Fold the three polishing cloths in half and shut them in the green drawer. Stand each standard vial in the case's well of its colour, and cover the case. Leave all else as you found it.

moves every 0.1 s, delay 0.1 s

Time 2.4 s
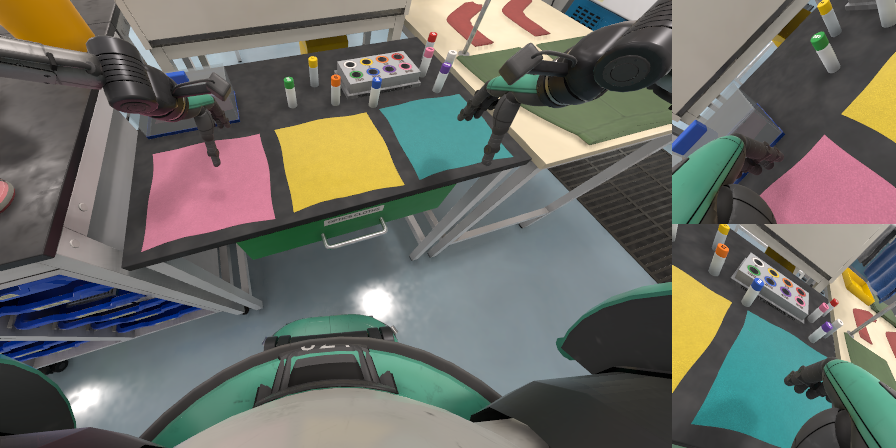C563 R565577335500600501491499600096t515488623i521606624m504606625r487607622l472604602e625543248 L434595345500600499509499400096t515512623i521394624m504394625r487393622l472396602e391502263 E495553

hold
B496500503
B485500510
B470500519
B456499527
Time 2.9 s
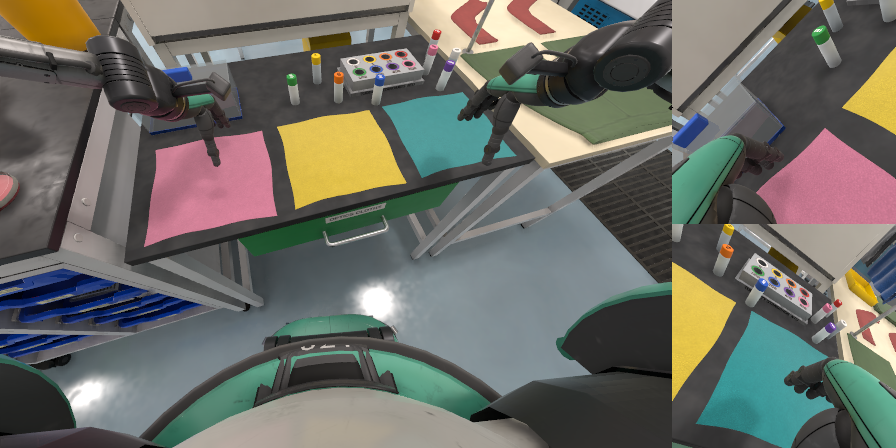C563 R565577334500600500491500600096t515488623i521606624m504606625r487607622l472604602e625543247 L434595345500600498509498400096t515512623i521394624m504394625r487393622l472396602e392502265 E495553

B446498534
B439498538
B437498540
B440498538
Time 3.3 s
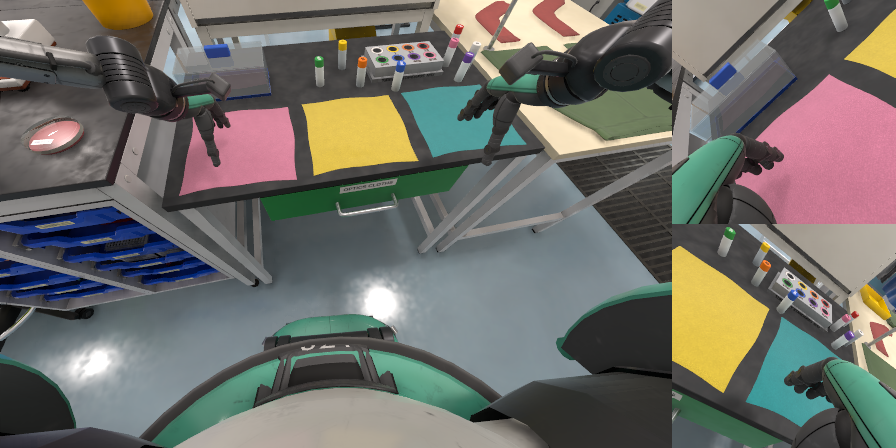C563 R565577335500600501491499600096t515488623i521606624m504606625r487607622l472604602e625543249 L434595345500600499509499400096t515512623i521394624m504394625r487393622l472396602e392502268 E495553

B447498535
B457498528
B469499520
B484500510
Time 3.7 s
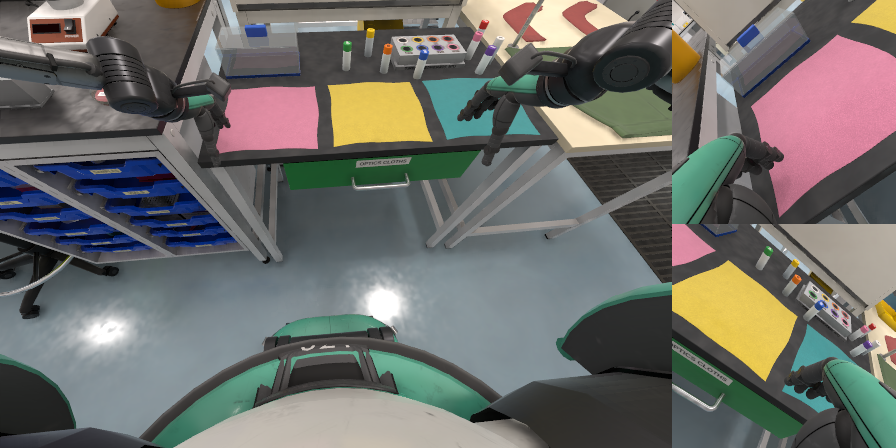C563 R565576335500600501491499600096t515488623i521606624m504606625r487607622l472604602e625543249 L434594346500600500509500400096t515512623i521394624m504394625r487393622l472396602e391502266 E495553

hold
hold
hold
hold
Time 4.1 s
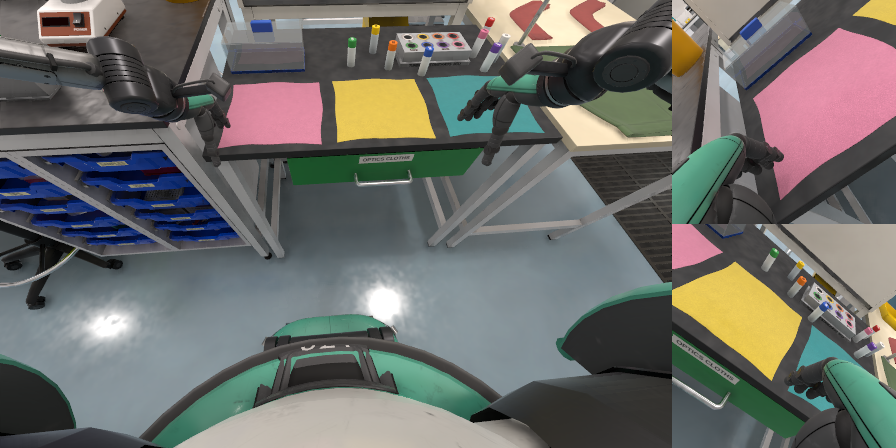C563 R565577334500600500491500600096t515488623i521606624m504606625r487607622l472604602e625543247 L434595345500600499509499400096t515512623i521394624m504394625r487393622l472396602e392502262 E495553

hold
hold
hold
hold
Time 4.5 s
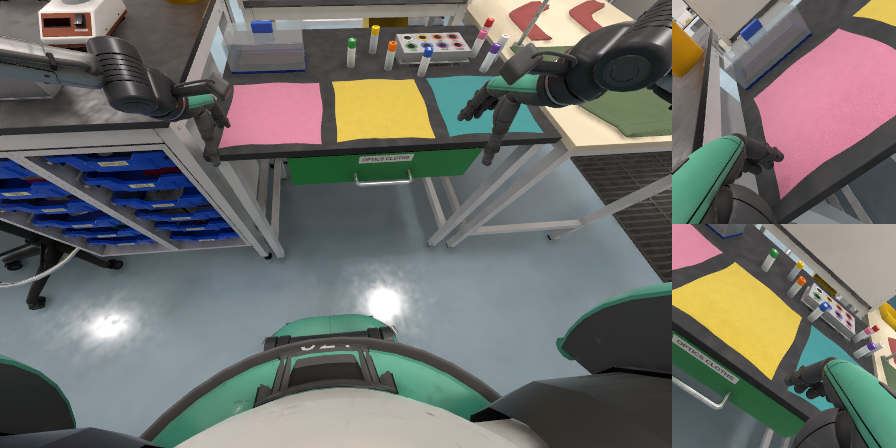C563 R565577335500600501491499600096t515488623i521606624m504606625r487607622l472604602e625543248 L434595345500600499509499400096t515512623i521394624m504394625r487393622l472396602e391502263 E495553

L500500500
hold
E499496
E494481
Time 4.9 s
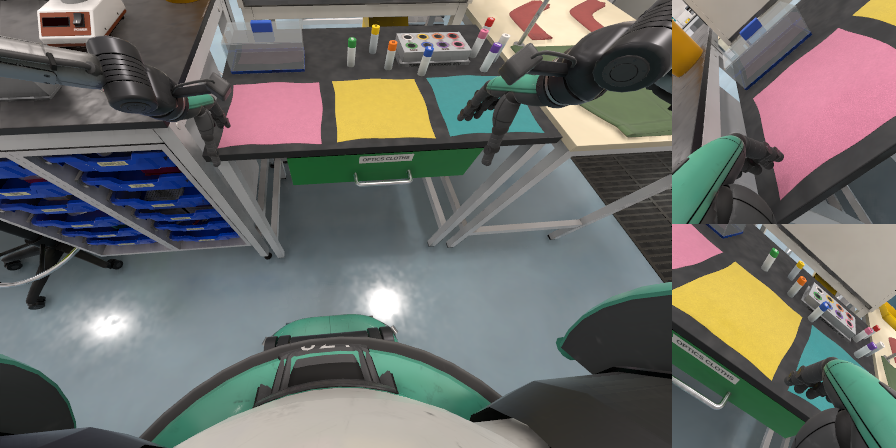C562 R565577335500600501491499600096t515488623i521606624m504606625r487607622l472604602e625543248 L434595345500600499509499400096t515512623i521394624m504394625r487393622l472396602e391502263 E495553

E489463
E486453
E489462
hold
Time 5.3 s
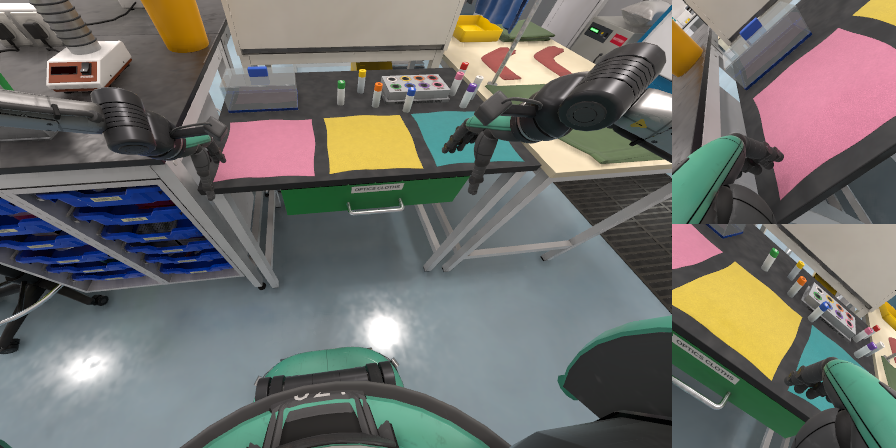C553 R560580336500600501486499599096t515488623i521606624m504606625r487607622l472604602e624547252 L429598340500600499514499401096t515512623i521394624m504394625r487393622l472396602e390505256 E492543

hold
hold
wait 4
R499500500500500501500
R497501500500501503500
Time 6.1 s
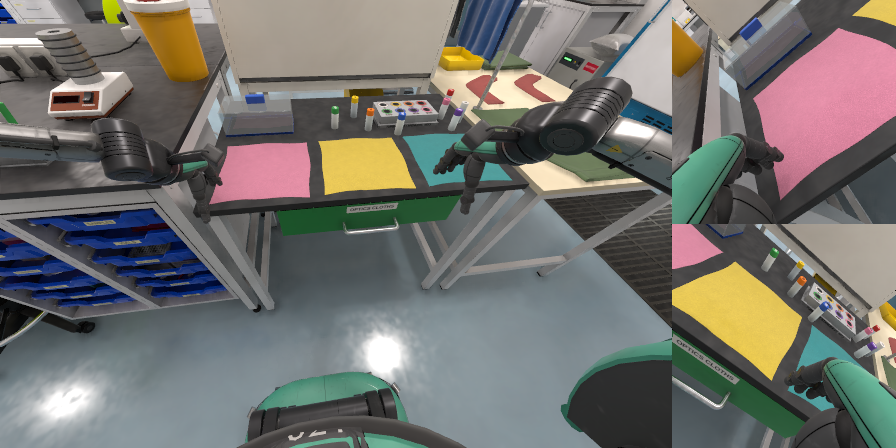C552 R560581336500600501486499599096t515488623i521606624m504606625r487607622l472604602e624547252 L428598339500600499515499401096t515512623i521394624m504394625r487393622l472396602e390506255 E492542

R494502500499503505500
R490503500498504508500e499503502
R486505500498506512500e500501500
R482506500497508515500e500502500
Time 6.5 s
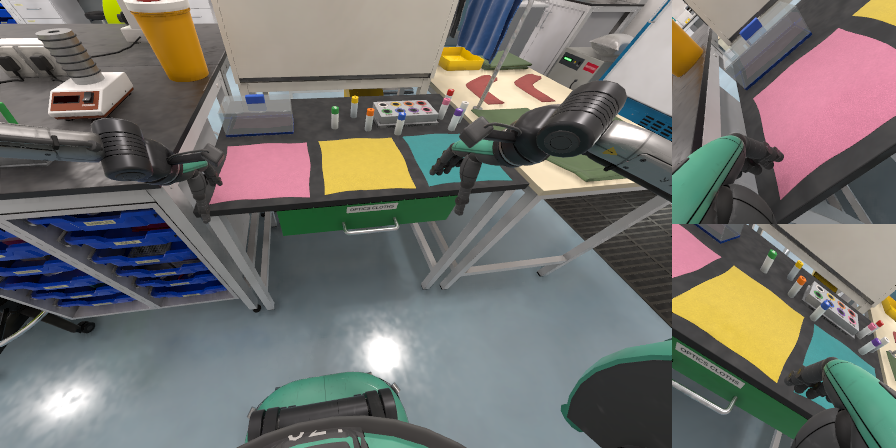C552 R556582336491600499490500600096t515488623i521606624m504606625r487607622l472604602e623548252 L428598339500600499515499401096t515512623i521394624m504394625r487393622l472396602e390506255 E492542

R479506500496509519500e499505500
R476506500495511522500e499505500
R474507500493513525500e499507499
R472505500492514527500e498508500
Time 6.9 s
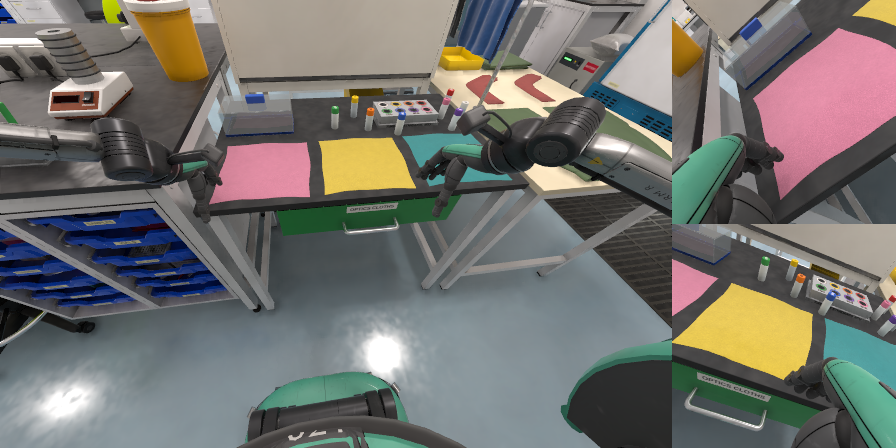C552 R546584336463593496504506600096t515488623i521606624m504606625r487607622l472604602e623550252 L428598339500600499515499401096t515512623i521394624m504394625r487393622l472396602e390506255 E492542

R470503500490516530500e498510499
R469502500487517532500e498510500
R470500501484518534500e498509500
R472499501482520536500e497510500 L500500500
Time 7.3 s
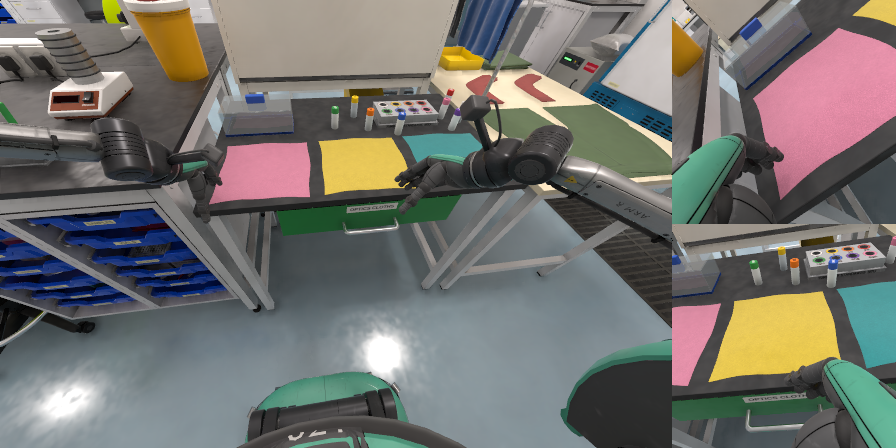C552 R532585336426567496519527594096t515488623i521606624m504606625r487607622l472604602e622555253 L428598339500600499515499401096t515512623i521394624m504394625r487393622l472396602e390506255 E492542

R473498502479521538500e497511499
R476497503476522540500e497511499
R479496504473522541500e496511499
R483498505470522542500e496512499
